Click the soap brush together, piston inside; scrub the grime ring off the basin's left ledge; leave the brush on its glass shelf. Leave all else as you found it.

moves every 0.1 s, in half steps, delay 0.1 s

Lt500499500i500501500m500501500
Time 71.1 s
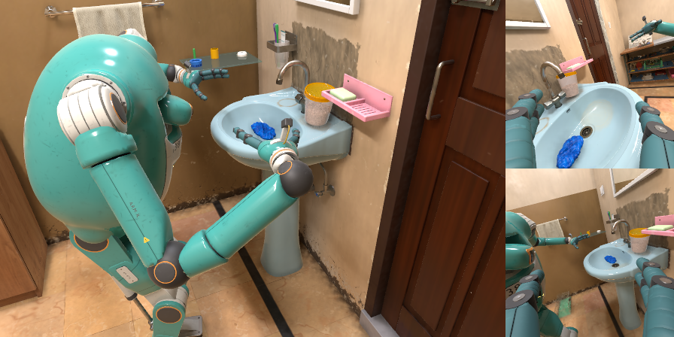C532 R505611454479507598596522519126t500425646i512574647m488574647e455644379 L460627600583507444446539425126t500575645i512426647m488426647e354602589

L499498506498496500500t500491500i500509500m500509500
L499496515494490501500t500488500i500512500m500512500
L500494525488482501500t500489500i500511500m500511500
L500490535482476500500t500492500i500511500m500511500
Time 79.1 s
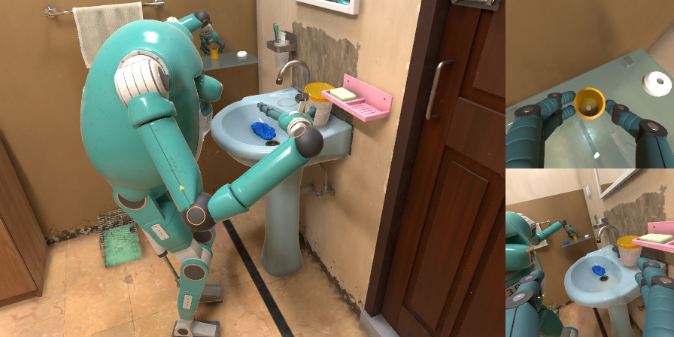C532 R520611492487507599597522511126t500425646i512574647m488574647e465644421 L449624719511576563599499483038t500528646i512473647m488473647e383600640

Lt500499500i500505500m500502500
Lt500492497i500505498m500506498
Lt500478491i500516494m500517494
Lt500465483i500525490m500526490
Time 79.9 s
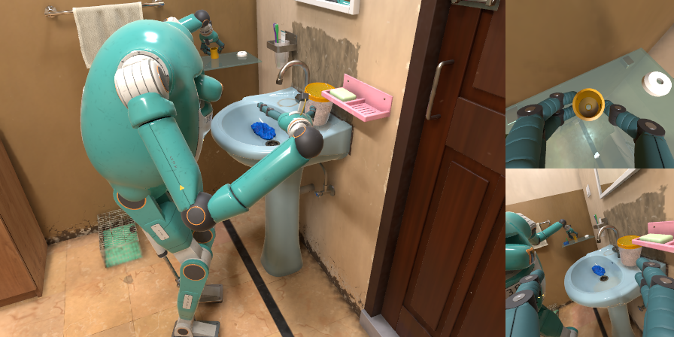C532 R520611492487507599597522511126t500425646i512574647m488574647e465644421 L449624719511576563599499483031t500524644i512476646m488475646e383600640

L497480495
L480474468500504500500
L462476437500510500500e444492458
L449476418500512500500
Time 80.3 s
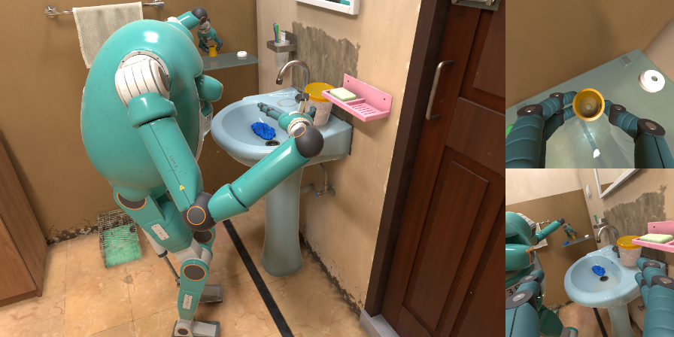C532 R521611492487507599597522511126t500425646i512574647m488574647e465644421 L446619715513576563598499481031t500524644i512476646m488475646e381599639

L445478408500512500500
L444480407498512500500
L447480408498512500500e452528423
L447482410500512500500e459534417
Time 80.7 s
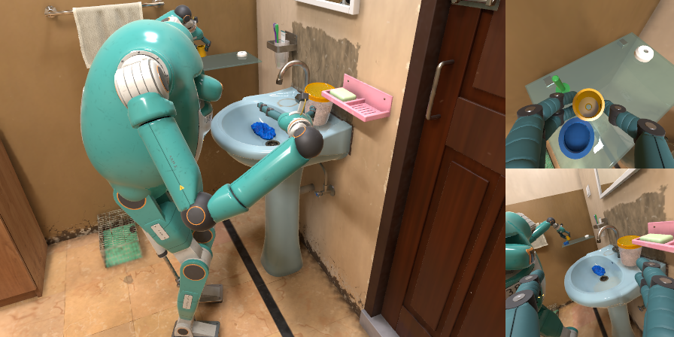C532 R520611492487507599597522511126t500425646i512574647m488574647e465644421 L434615695518576562596500472031t500524644i512476646m488475646e366599624

L451488419500512500500e461522417
L469502448498508500500
L489516480
hold
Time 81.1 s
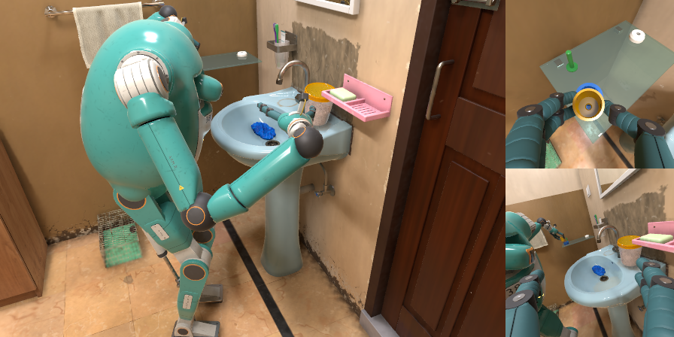C532 R520611492487507599597522511126t500425646i512574647m488574647e465644421 L426614681522577561594500466031t500524644i512476646m488475646e359605607

L502506501
hold
hold
L507502521495500503500
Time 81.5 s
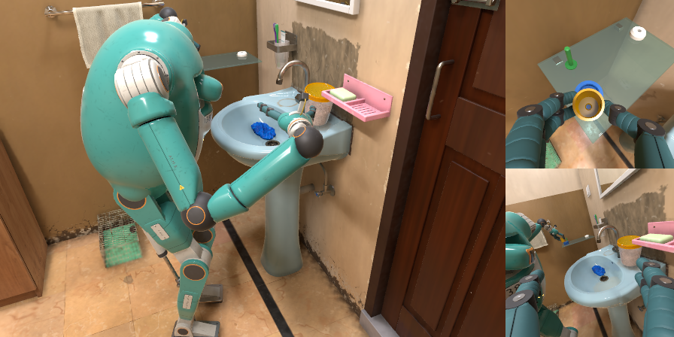C532 R520611492487507599597522511126t500425646i512574647m488574647e465644421 L426615681522577560594500466031t500524644i512476646m488475646e359605607

L513504538489500505500
L513506538489500505500
L508510525493500504500
L505516511497500503500
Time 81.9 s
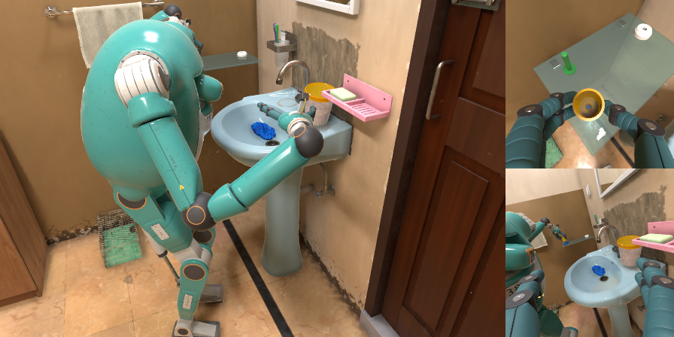C532 R521611492487507599597522511126t500425646i512574647m488574647e465644421 L428616687519581555594501466031t500524644i512476646m488475646e362602615

L501520504
L500522502
L500526500t500466483m500529488
L500532500
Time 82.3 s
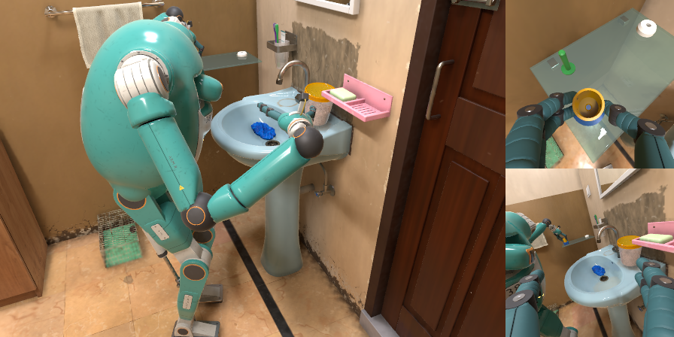C532 R520611492487507599597522511126t500425646i512574647m488574647e465644421 L429619688519581555594501466031t500523644i512476646m488475646e363603616

L500536500
L498532500
L499528502
L499512502
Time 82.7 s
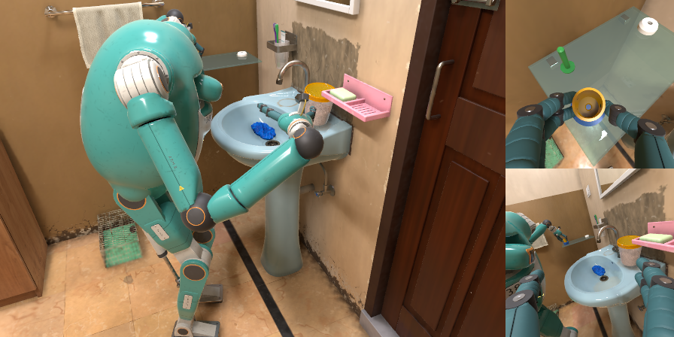C532 R520611492487507599597522511126t500425646i512574647m488574647e465644421 L429621688519581556594502466030t500523644i512476646m488476645e363605615

L499496502
L499484502
L500472502
L500478498
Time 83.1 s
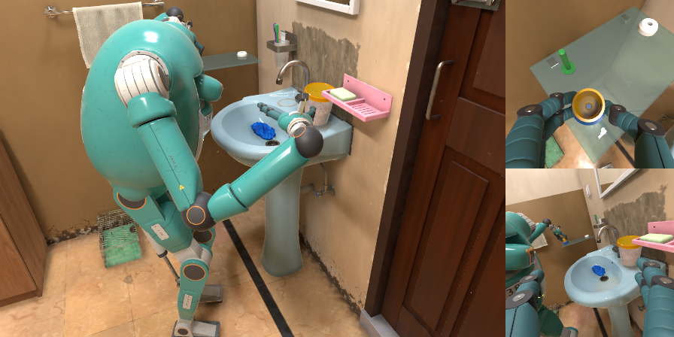C532 R520611492487507599597522511126t500425646i512574647m488574647e465644421 L429618688519582554594501466030t500523644i512476646m488476645e363602617

hold
hold
hold
L508500508500496500500
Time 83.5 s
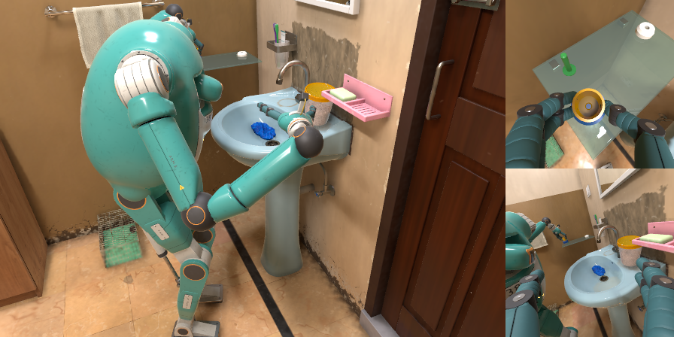C532 R520611492487507599597522511126t500425646i512574647m488574647e465644421 L429617688519582554594501466030t500523644i512476646m488476645e363601617

L517500520498490500500
L531504536496480501500
L540506546496472501500
L545506549497472503500
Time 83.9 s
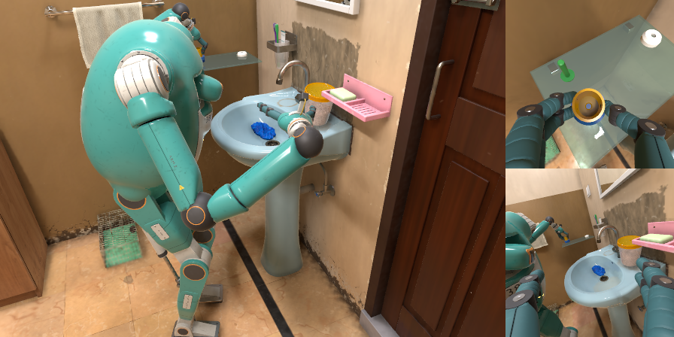C532 R520611492487507599597522511126t500425646i512574647m488574647e465644421 L433617694513583554597501476030t500523644i512476646m488476645e366600624

L540506544497474503500
L523512525498484500500e530492532
L508518506t500473488i500522493m500522493e505500505
L500512500t500490497i500508498m500508498
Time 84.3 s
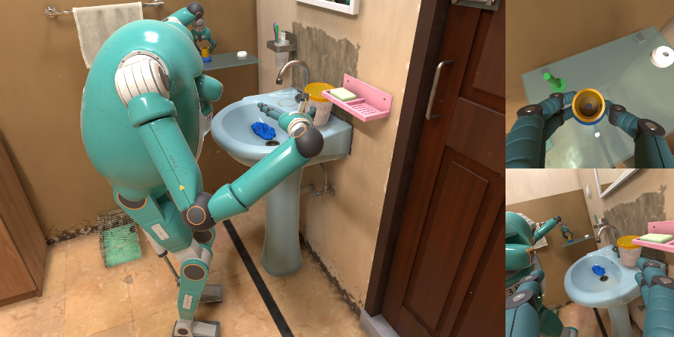C532 R521611492487507599597522511126t500425646i512574647m488574647e465644421 L440620701504584554600501491031t500523644i512476646m488476645e376598636

Lt500501500i500499500m500499500
L500504500t500502500i500498500m500498500
Lt500503500i500497500m500497500
Lt500503500i500496500m500496500
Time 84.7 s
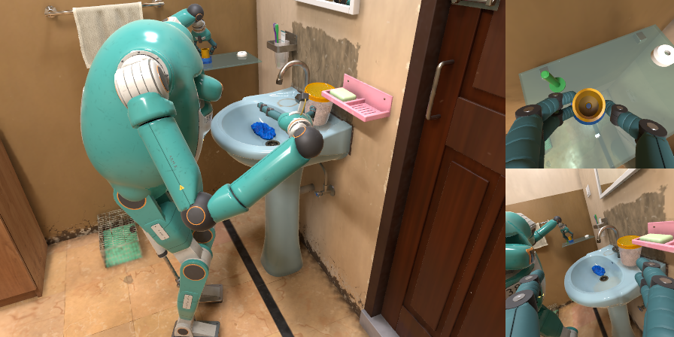C532 R521611492487507599597522511126t500425646i512574647m488574647e465644421 L440620701504584554600501491036t500526644i512474646m488473646e376598635

Lt500506500i500495500m500495500
Lt500505501
hold
hold
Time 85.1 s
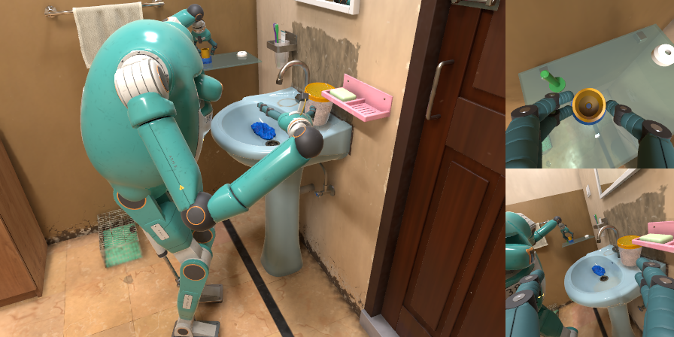C532 R520611492487507599597522511126t500425646i512574647m488574647e465644421 L440621701504584554600501491046t500532645i512469646m488468646e376598635

Lt500501500
hold
hold
L499488494496502501500
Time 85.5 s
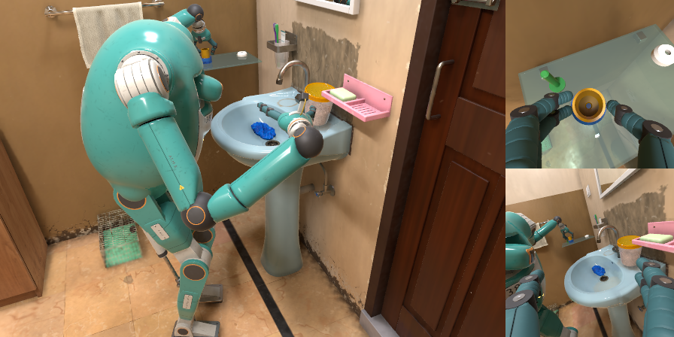C532 R520611492487507599597522511126t500425646i512574647m488574647e465644421 L440620701504584554600501491048t500533645i512468646m488468646e376598635

L499472488495506503500t500496500i500504500m500503500
L498458484491510506500t500488500i500512500m500511500
L494450483487514507500
L486458495483518508500t500489500i500510500m500511500
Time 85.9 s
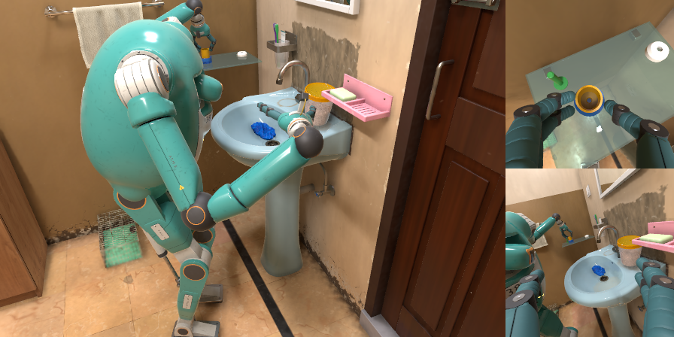C532 R520611492487507599597522511126t500425646i512574647m488574647e465644421 L439614698504587549599504485035t500526645i512475647m488474646e376595637

L480472509482520509500t500496499i500503499m500503500
L473488525480522509500t500485494i500512496m500511497
L469496534478524512500t500498500i500502500m500501500
L466502539478524512500t500487495i500510497m500510497
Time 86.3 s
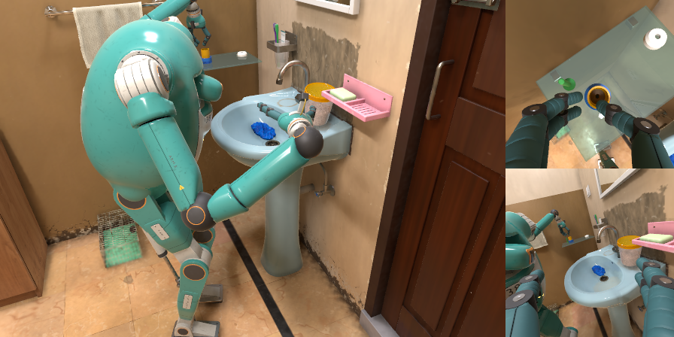C532 R520611492487507599597522511126t500425646i512574647m488574647e465644421 L434609702504594533594507467011t500513642i512486644m488484645e378586640

L467504541478524512500t500506503i500497502m500498502
L467504541478524512500
L470502536478524512500
L478508526486518510500
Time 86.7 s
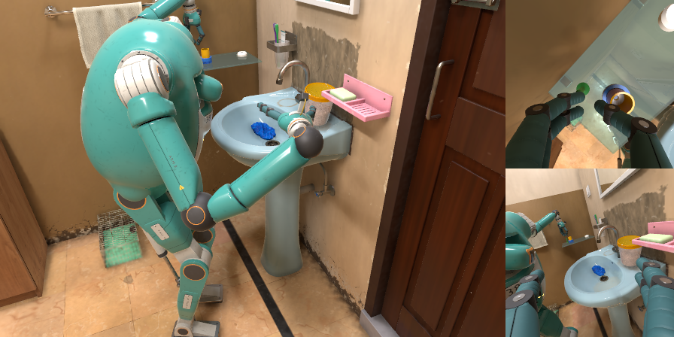C532 R520611492487507599597522511126t500425646i512574647m488574647e465644421 L427610709501598518587508451016t500517645i512484646m488484646e382581644

L487514515493510506500
L494512508
hold
hold
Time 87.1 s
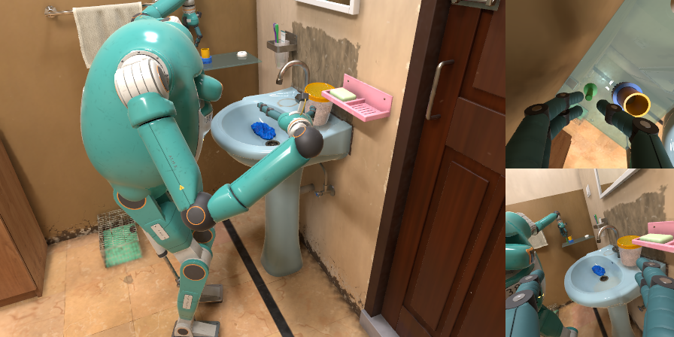C532 R520611492487507599597522511126t500425646i512574647m488574647e465644421 L425612712499599512583508445018t500519645i512483646m488483647e385578646

hold
L502512501t500499500m500501500
L503526503
L501530504
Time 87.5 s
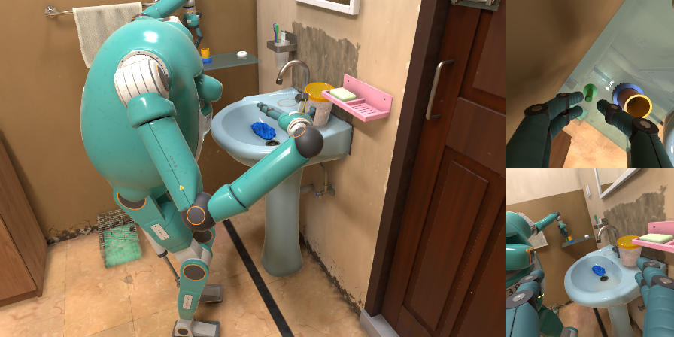C532 R520611492487507599597522511126t500425646i512574647m488574647e465644421 L425614712499599513583508445018t500518645i512483646m488483647e385579646

L500526502i500501500
L500516500m500501500
L500506500
hold
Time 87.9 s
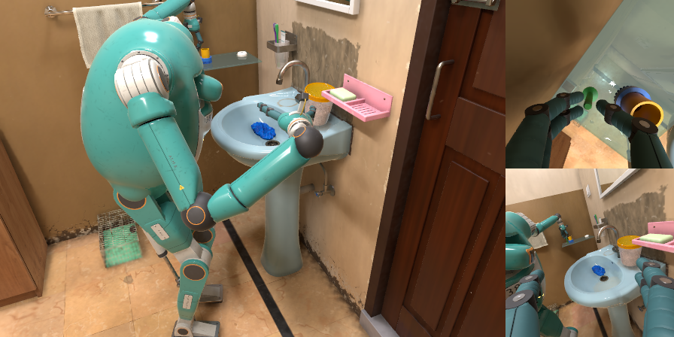C532 R520611492487507599597522511126t500425646i512574647m488574647e465644421 L425618713499599513583508445017t500518645i512484646m488484647e385582646

Lt500497500i500503500m500503500
Lt500496500i500504500m500505500
Lt500496500i500504500m500505500
Lt500496500i500504500m500505500
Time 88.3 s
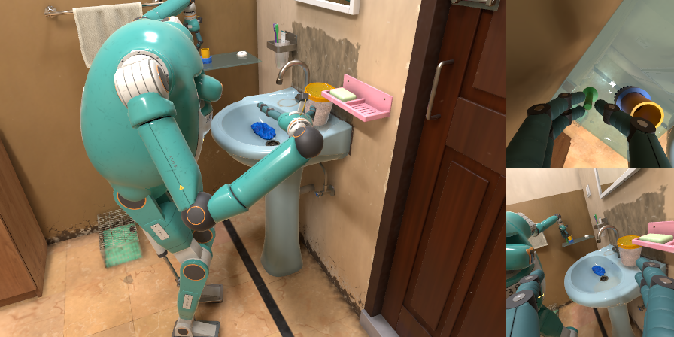C532 R520611492487507599597522511126t500425646i512574647m488574647e465644421 L425618713499599513583508445011t500515645i512487646m488487647e385582646

Lt500496500i500504500m500505500
Lt500496500i500504500m500505500
Lt500496500i500504500m500505500
Lt500499500i500501500m500501500
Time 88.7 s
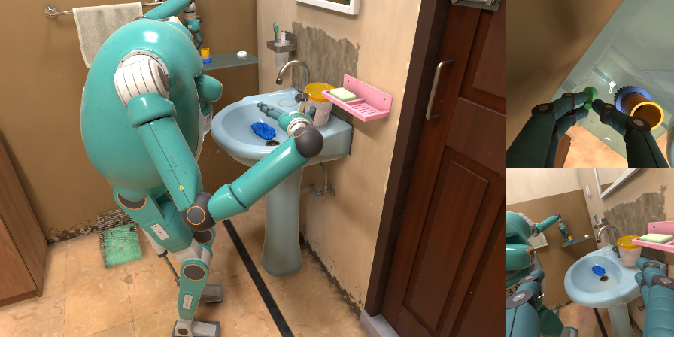C532 R520611492487507599597522511126t500425646i512574647m488574647e465644421 L425618713499599513583508445002t500511646i512490647m488492647e385582646

Lm500500499
hold
hold
hold
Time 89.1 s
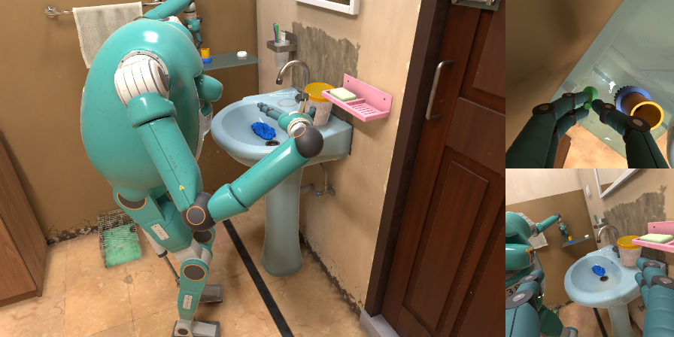C532 R520611492487507599597522511126t500425646i512574647m488574647e465644421 L425618713499599513583508445003t500511646i512490647m488492646e385582646

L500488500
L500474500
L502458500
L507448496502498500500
